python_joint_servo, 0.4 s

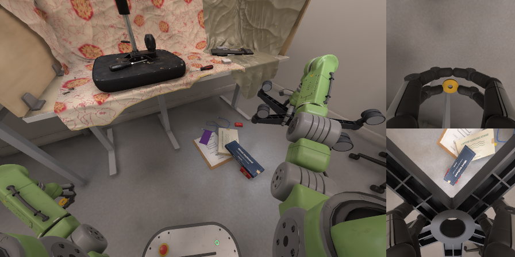R joints 35 65 32 16 119 149 115, 582 -550 637, 0 0 -100, 86 -51 0, 118, tips 17 -64 145, 18 70 144, -18 46 146, -18 -40 146. L joints 53 -21 86 49 62 -150 -31, 320 518 461, 0 0 -100, -77 64 1, 0, tips 18 10 130, 18 -3 130, -18 -21 130, -18 21 130. Torso joints 232. Base. Camera 115 -10 1080, 70 -7 -71, -10 -100 0
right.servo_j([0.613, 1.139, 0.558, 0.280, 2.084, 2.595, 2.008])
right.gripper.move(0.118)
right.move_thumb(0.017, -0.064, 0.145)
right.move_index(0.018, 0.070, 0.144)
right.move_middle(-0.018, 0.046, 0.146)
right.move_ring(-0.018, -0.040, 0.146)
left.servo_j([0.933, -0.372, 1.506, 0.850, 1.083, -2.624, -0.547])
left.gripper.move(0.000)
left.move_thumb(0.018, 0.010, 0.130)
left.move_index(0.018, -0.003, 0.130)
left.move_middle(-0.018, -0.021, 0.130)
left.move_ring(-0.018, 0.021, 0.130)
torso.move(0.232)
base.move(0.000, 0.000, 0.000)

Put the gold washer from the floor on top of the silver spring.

right.servo_j([0.608, 1.131, 0.576, 0.274, 2.068, 2.594, 2.007])
right.gripper.move(0.103)
right.move_thumb(0.019, -0.009, 0.140)
right.move_index(0.010, -0.002, 0.138)
right.move_middle(-0.022, -0.029, 0.106)
right.move_ring(-0.021, 0.029, 0.108)
left.servo_j([0.935, -0.371, 1.492, 0.861, 1.082, -2.621, -0.552])
left.move_thumb(0.018, 0.008, 0.129)
left.move_index(0.018, -0.001, 0.129)
left.move_middle(-0.018, -0.019, 0.129)
left.move_ring(-0.018, 0.019, 0.129)
torso.move(0.270)
base.move(0.000, 0.000, -0.001)
